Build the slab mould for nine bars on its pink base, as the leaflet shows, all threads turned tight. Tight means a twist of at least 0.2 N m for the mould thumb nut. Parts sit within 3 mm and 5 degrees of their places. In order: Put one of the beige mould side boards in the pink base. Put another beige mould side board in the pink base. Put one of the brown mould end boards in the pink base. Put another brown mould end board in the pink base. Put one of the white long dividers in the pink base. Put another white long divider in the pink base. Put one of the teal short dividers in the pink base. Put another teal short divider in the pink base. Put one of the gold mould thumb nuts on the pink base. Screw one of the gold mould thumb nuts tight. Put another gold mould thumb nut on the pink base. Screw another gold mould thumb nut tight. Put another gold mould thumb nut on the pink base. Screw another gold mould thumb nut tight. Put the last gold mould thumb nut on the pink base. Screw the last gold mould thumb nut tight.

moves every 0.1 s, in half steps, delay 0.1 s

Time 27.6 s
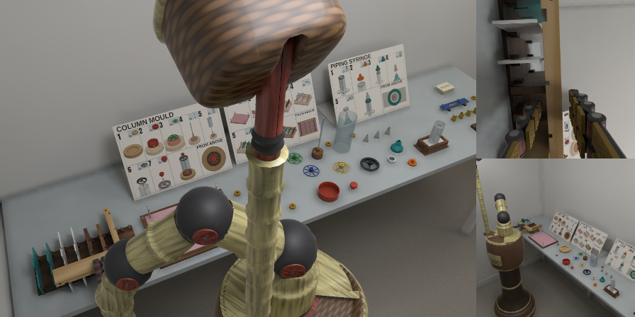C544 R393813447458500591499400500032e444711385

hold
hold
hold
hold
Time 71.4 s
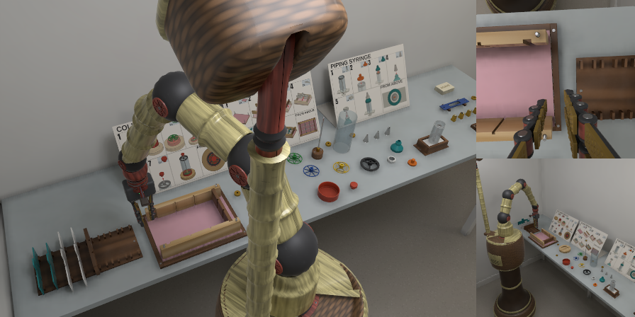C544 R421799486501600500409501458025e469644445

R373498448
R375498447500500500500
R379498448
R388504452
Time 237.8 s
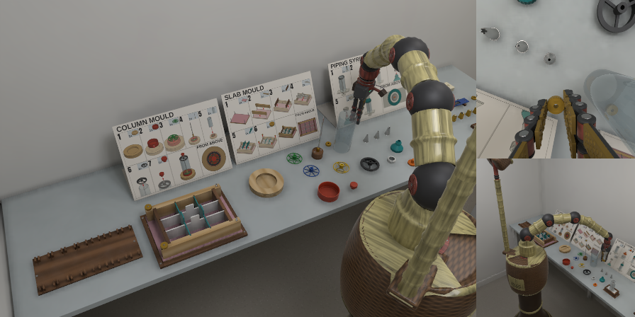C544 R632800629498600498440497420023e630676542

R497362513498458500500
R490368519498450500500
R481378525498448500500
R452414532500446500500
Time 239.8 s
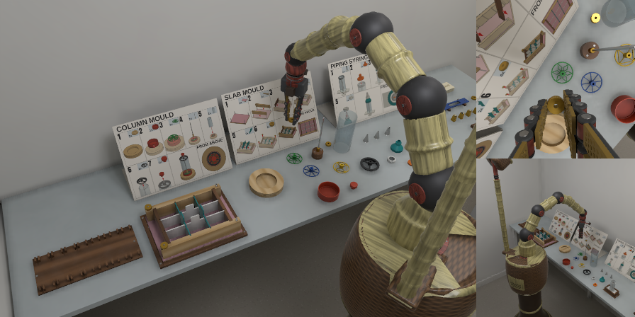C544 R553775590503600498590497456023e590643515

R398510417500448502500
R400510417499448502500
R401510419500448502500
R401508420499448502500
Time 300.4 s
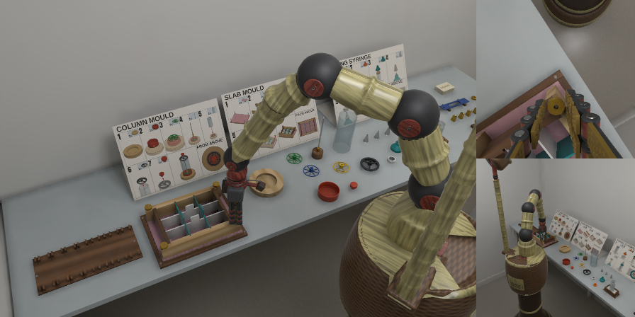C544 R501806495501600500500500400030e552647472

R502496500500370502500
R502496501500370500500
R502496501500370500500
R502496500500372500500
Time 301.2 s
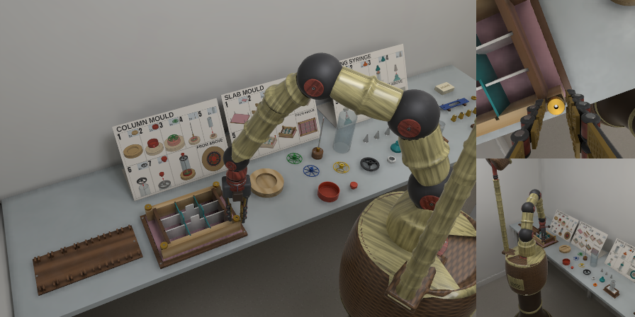C544 R501806495500600500597500523030e552647472

R502498500500378500500
R502498500500420500500
hold
hold
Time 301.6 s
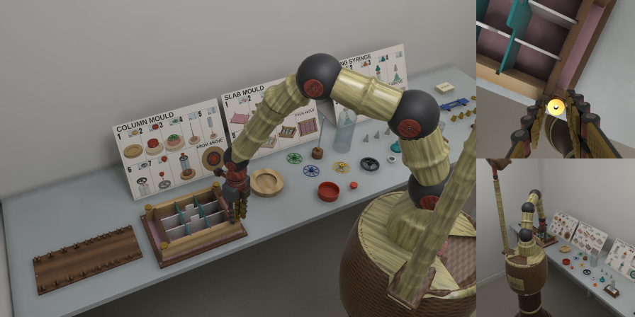C544 R501806495501600500561500579030e552648472

hold
hold
R502496501500500500482
hold
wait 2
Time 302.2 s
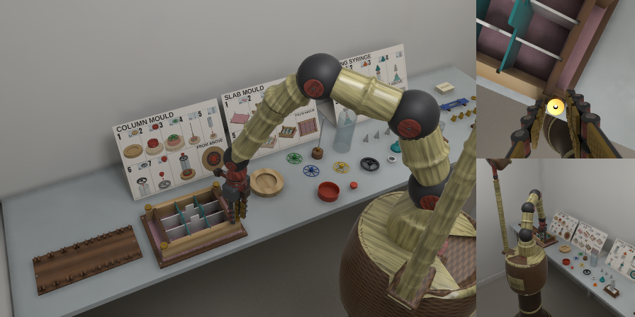C544 R501806495501600500561500579030e552648472

hold
hold
hold
hold
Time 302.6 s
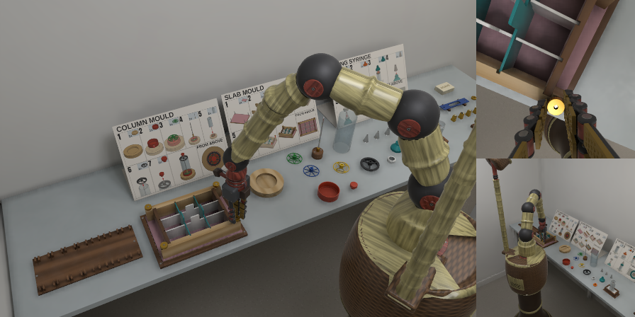C544 R501806495501600500561500579023e552648472

R504496499500508502500
R504496499500550502500
R504496499500596500500
R504496501498622500500
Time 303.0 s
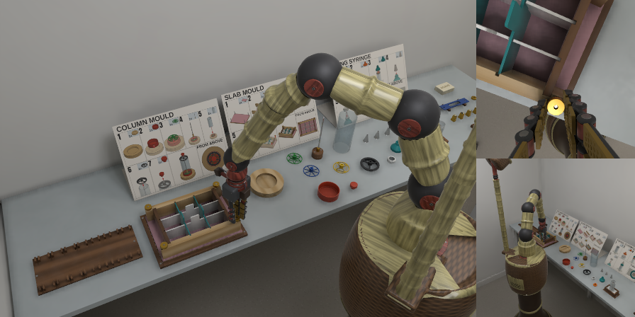C544 R501806495500600500570500571022e552647471

R504496499498628500500
R504496499498630500500
R502496500500630500500
R502496500498630500500
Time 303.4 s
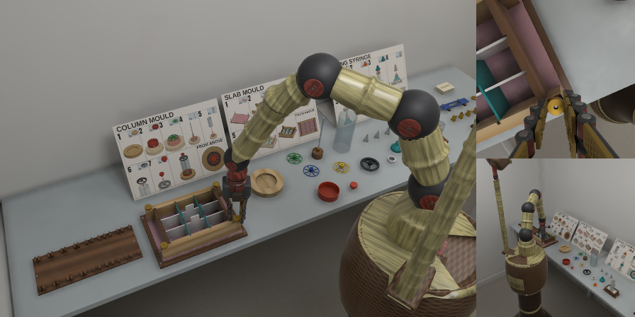C544 R501806495500600500600500493022e552647472

R502496500498630500500
R502496500498630500500
R502496500500628500500
R502496500500628500500
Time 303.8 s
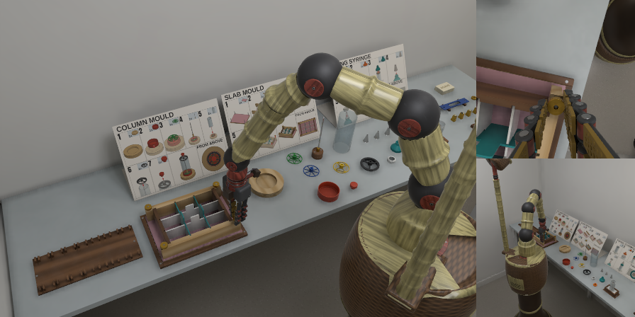C544 R501806495500600500556500417022e552647472

R502496500498630500500
R502496501498630500500
R502496501500630500500
R502496501500630500500
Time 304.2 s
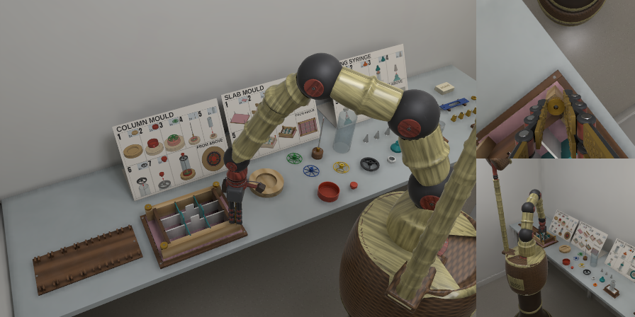C544 R501806495501600500471500404022e552647472

R502496501500630502500
R502496501500630502500
R502496501500628502500
R502496501500628500500
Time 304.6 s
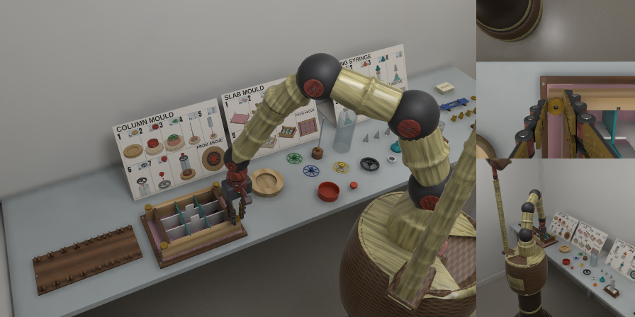C544 R501806495501600500407501464022e552647472

R502496501500630500500
R502496501500630502500
R502496501500630500500
R502496501500628500500
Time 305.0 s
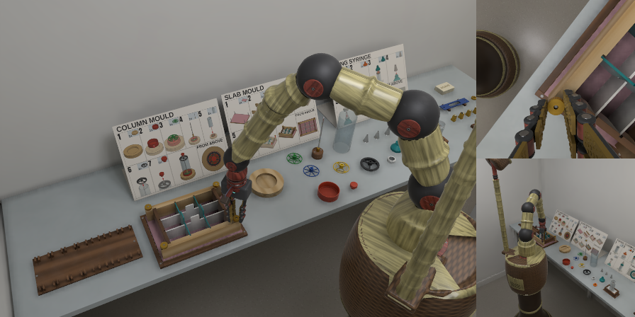C544 R501806495500600500413501550022e552647472

R502496501500628500500
R504496501500630500500
R504496501500622500500
R504496501500580500500
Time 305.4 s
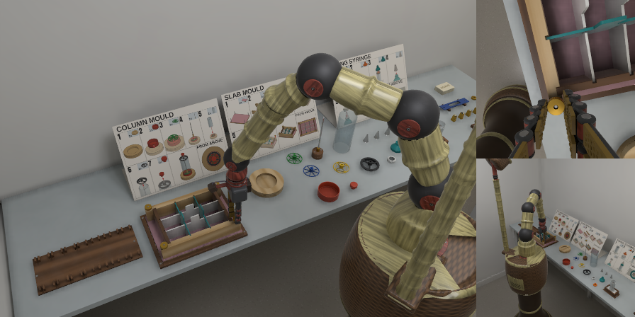C544 R501806495500600499485501599022e552647472

hold
R504496501500506500500
hold
hold
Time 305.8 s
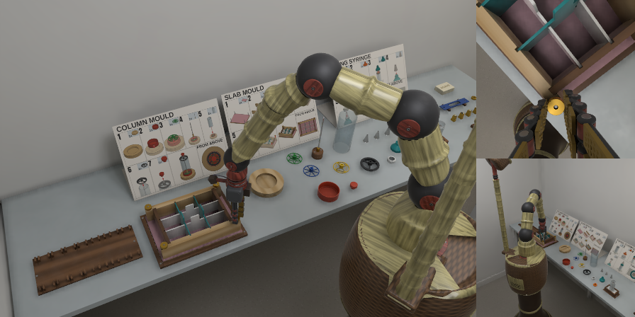C544 R501806495500600500521500598022e552647472

R504496501500498500510
R504496501500498500507
hold
hold
hold
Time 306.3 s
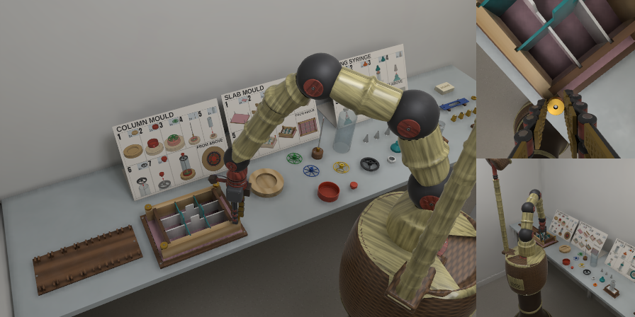C544 R501806495500600500520500598027e552647472

hold
R501496498500474500500
R502496500500426500500
R504496499500388500500
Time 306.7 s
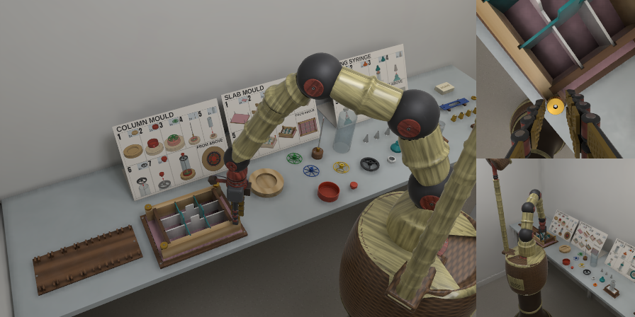C544 R501806495500600500509500600030e552647472

R504496501500372500500
R504496499500370502500
R502496501500370502500
R504498501500370500500
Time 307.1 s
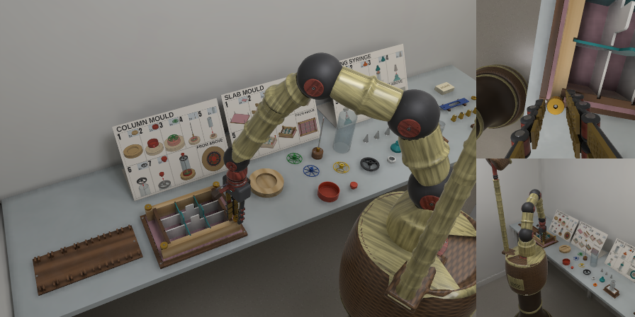C544 R501806495500600500429500571030e552647472

R504498501500370500500
R502496500500372500500
R502496501500372500500
R502496501500370500500
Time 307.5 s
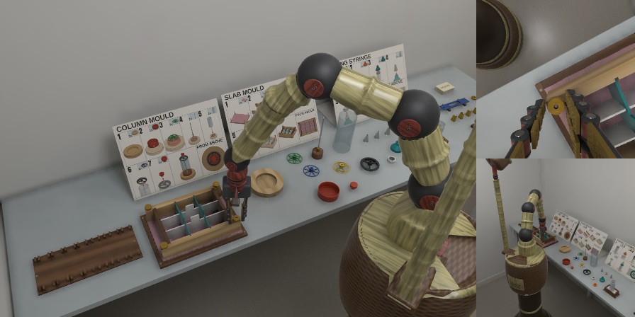C544 R501806495500600500401500489030e552647472

R504498501500370500500
R502496501500372502500
R502496500500372502500
R502496500500370500500
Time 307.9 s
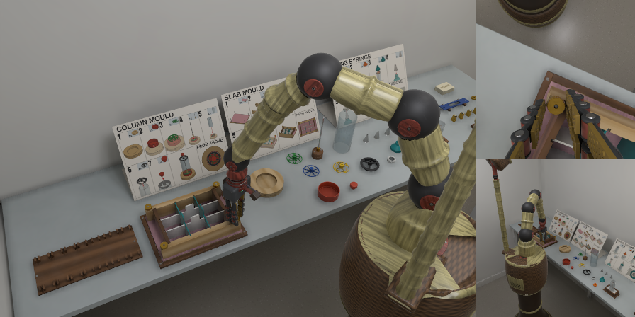C544 R501806495500600500447500415030e552647472

R504496499500370500500
R502496501500370500500
R502496501500372502500
R502498500500370502500
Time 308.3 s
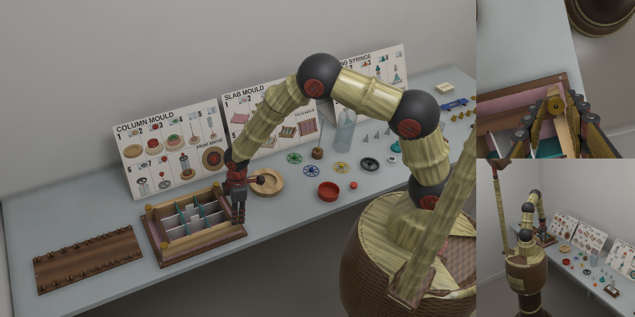C544 R501806495501600499533499406030e552647472

R504498499500370502500
R502496500502370500500
R502496500502372500500
R502496500500372500500
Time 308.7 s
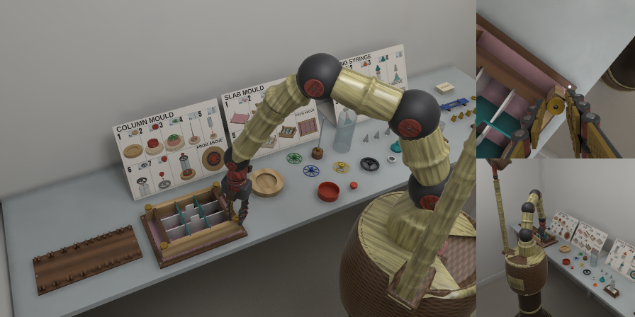C544 R501806495501600500595499468030e552648472

R504498499500372500500
R502496501500370502500
R504496499500370502500
R504496499500398500500
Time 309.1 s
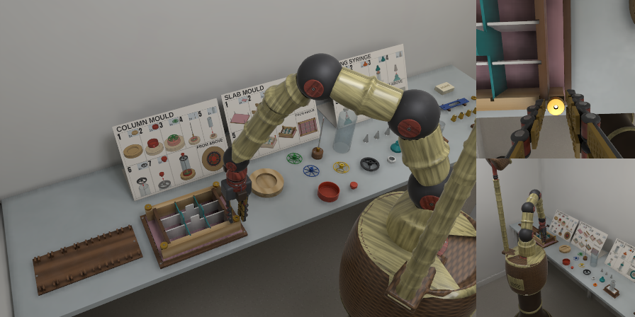C544 R501806495500600500584500554030e552648472

R504496499500446500500
hold
hold
R504496499500500500500
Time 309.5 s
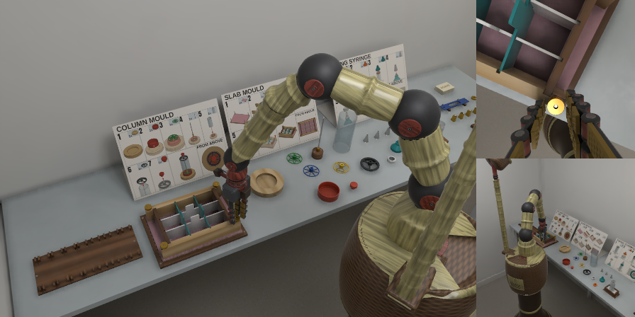C544 R501806495500600500561500579030e552647472

R502496500500500500482
hold
R502498501
hold
hold
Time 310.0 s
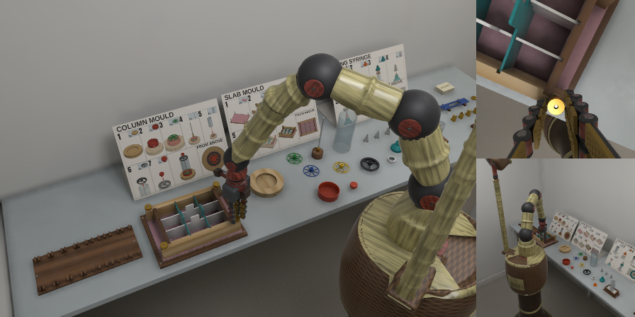C544 R501806495500600500561500579024e552648472

hold
hold
hold
R504496499500508500500
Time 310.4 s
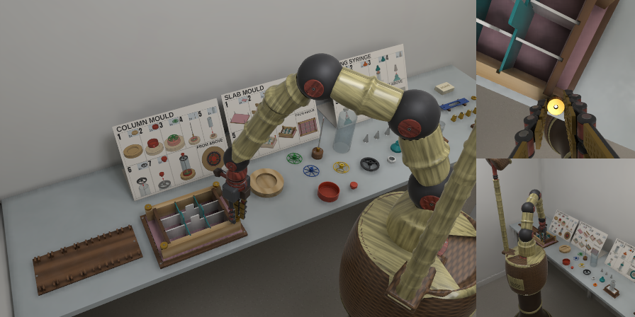C544 R501806495500600500561500579023e552648472

R504496499500550500500
R504496501500596500500
R504496501500622500500
R504496501500628500500
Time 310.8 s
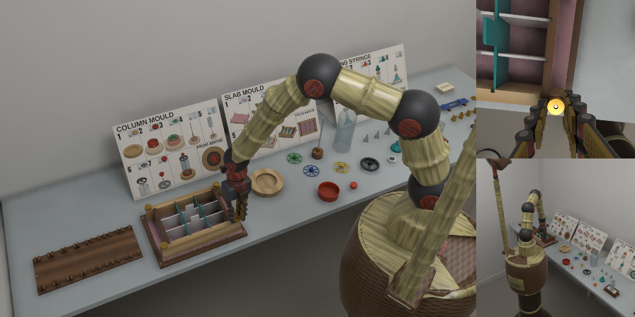C544 R501806495500600500588500547022e552648472

R504496501500630500500
R504496501500630500500
R504496501500630500500
R502496501500630500500
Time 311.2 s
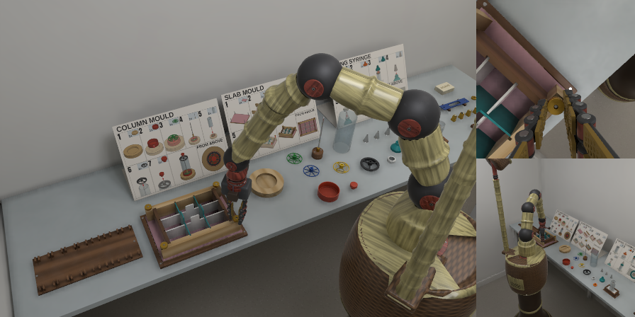C544 R501806495500600500587500450022e552648472

R502496500500628500500
R502496500500628500500
R502496501498630500500
R502496501500630500500
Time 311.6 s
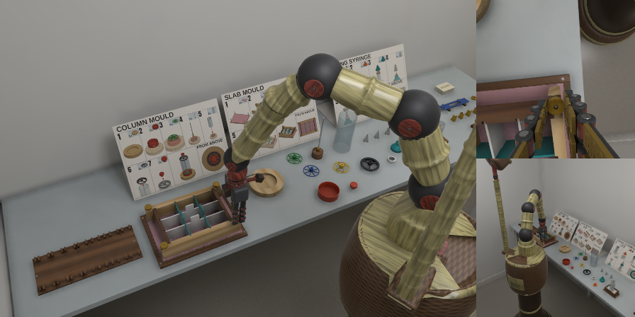C544 R501806495501600500526500404022e552648472

R502496501500630500500
R502496501500630500500
R502496501500630502500
R502496501500628502500
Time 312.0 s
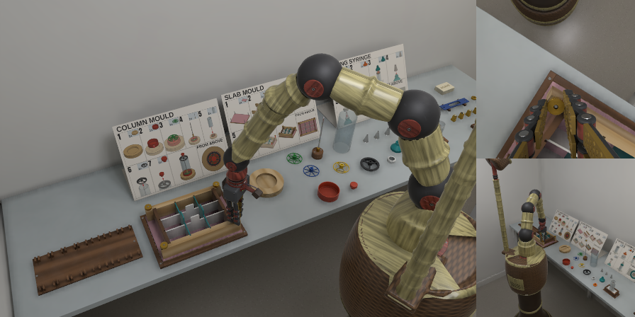C544 R501806495501600500441500420022e552648472

R502496501500628502500
R502496501500630500500
R502496501500630500500
R502496501500630500500
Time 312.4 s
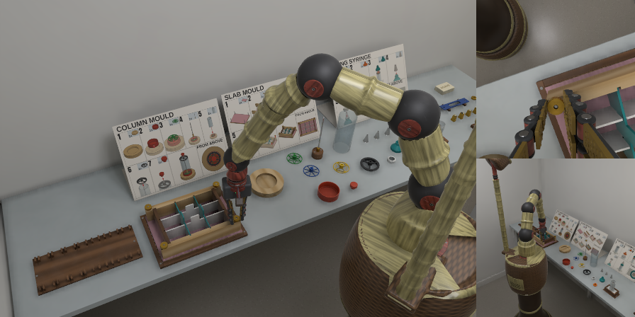C544 R501806495501600500400501496022e552648472

R502496501500628500500
R502496501500628500500
R502496501500630500500
R502496501500630500500
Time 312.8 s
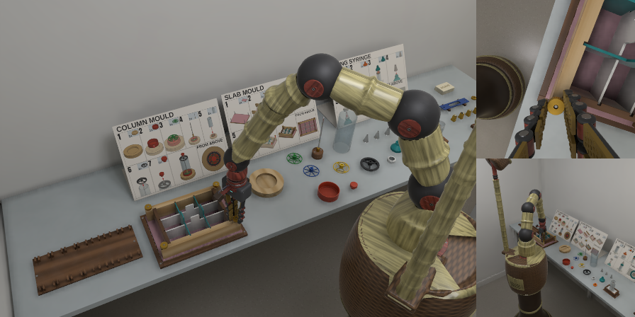C544 R501806495500600500444501583022e552648472

R502496501500630500500
R504496501500620500500
R504496501500580500500
hold
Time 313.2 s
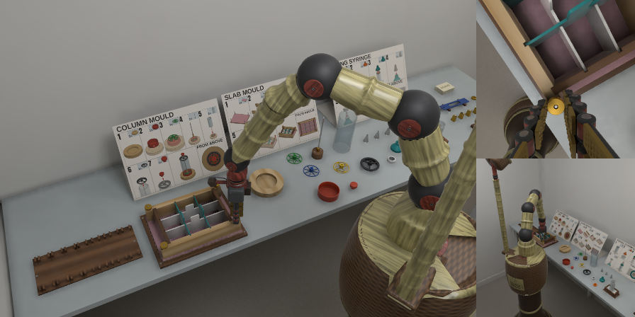C544 R501806495500600500514500599022e552648472

R504496501500506500500
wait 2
R504496501500498500510
R504496501500498500507
hold
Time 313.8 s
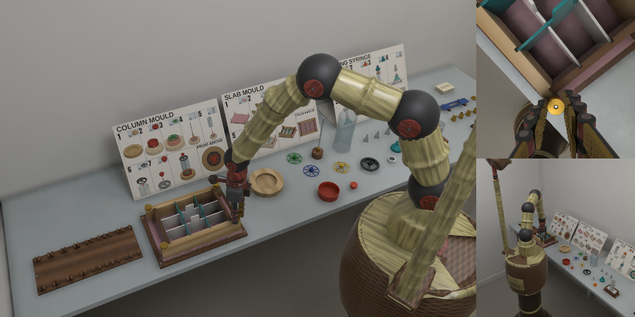C544 R501806495500600500521500598022e552648472

hold
hold
hold
R501496498500474500500
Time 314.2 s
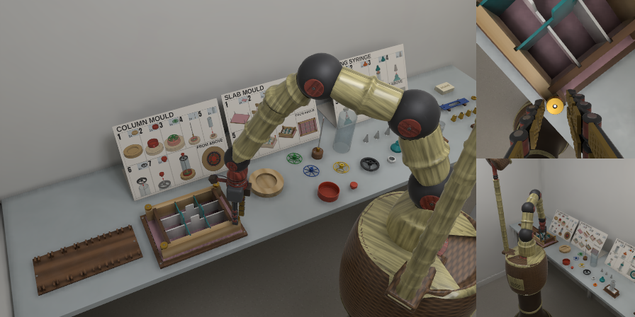C544 R501806495500600500520500598030e552648472

R502496500500426500500
R504496499500388500500
R504498501500372500500
R504498501500370500500
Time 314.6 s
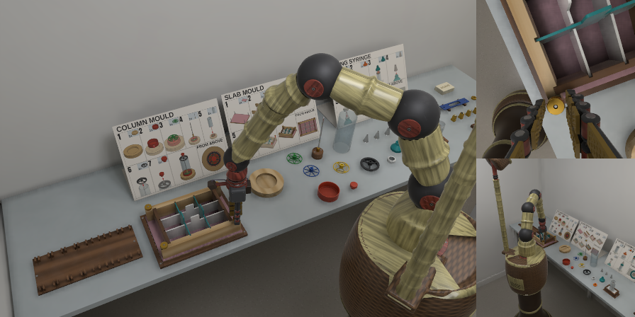C544 R501806495500600500467500594030e552648472

R502496501500370500500
R504496499500370500500
R504496499500370502500
R504496501500372500500
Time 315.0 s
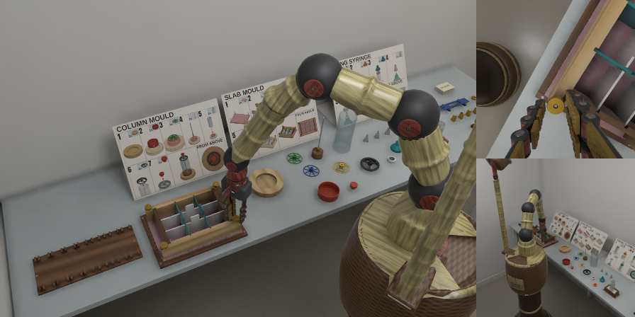C544 R501806495501600500410501543030e552648472

R502496501500372500500
R502496501500370500500
R502498501500370500500
R502496501500372500500
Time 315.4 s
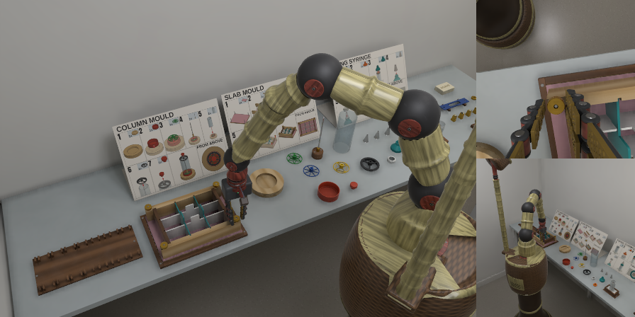C544 R501806495500600500410500456030e552648472

R502496500500372500500
R502496500500370500500
R502498500500370500500
R502498501500370502500
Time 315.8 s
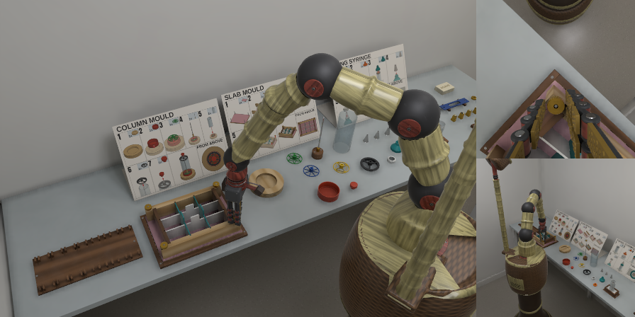C544 R501806495501600500489500401030e552648472

R502496501500372502500
R504496501500372500500
R504496499500370500500
R502498500500370500500
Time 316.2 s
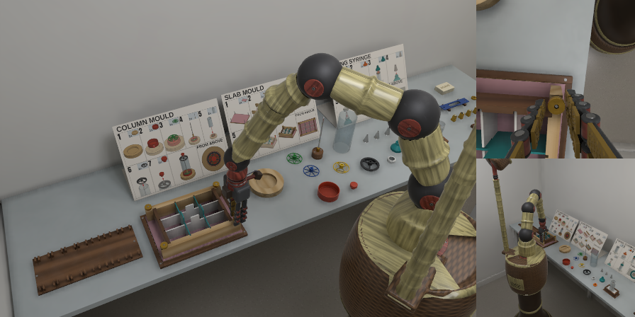C544 R501806495500600500562500422030e552648472

R502496500500370502500
R502496500500370502500
R504496499500370502500
R504496499502372500500
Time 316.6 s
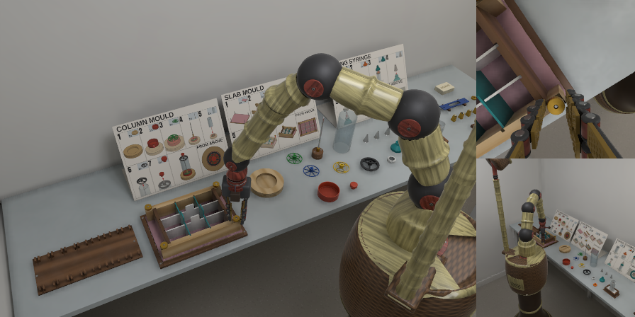C544 R501806495500600499600500501030e552648472

R504496499502372500500
R502496500500398500500
R502498500500444500500
hold
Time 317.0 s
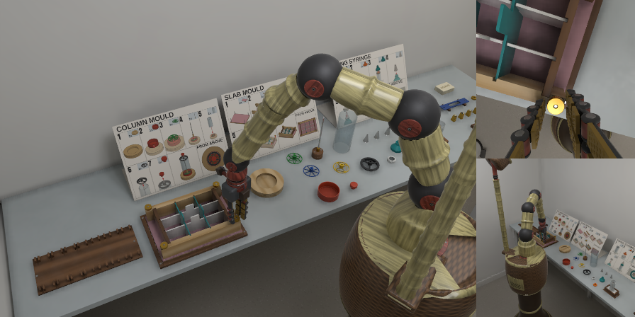C544 R501806495501600500566500575030e552648472

hold
Re490500509
hold
hold
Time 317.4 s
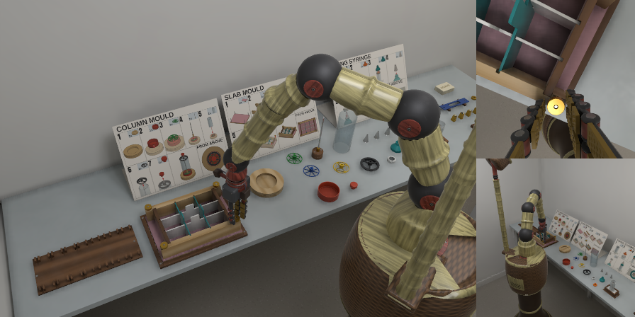C544 R501807495501600500560500580030e551648472

R502496501498500500482
hold
hold
hold
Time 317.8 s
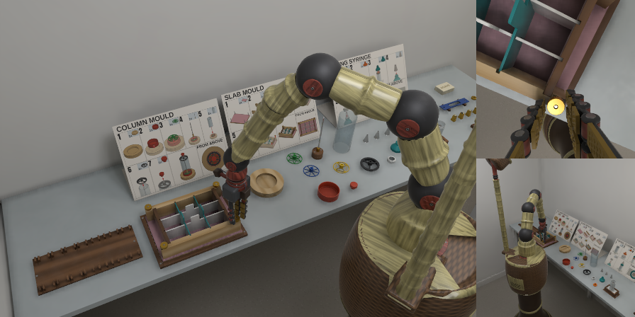C544 R501806495501600499560500580030e551648472

hold
R504496499
hold
hold
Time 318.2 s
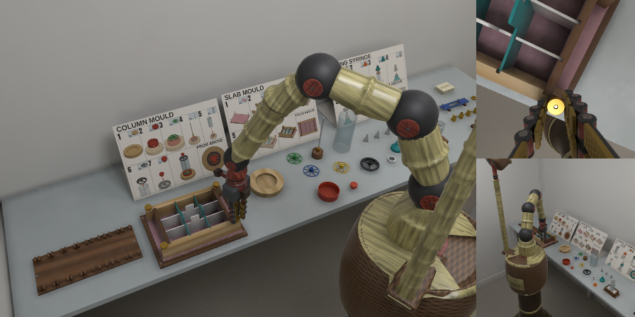C544 R501806495500600499560500580023e551648472

hold
hold
R504496499500508500500
R504496499500550500500
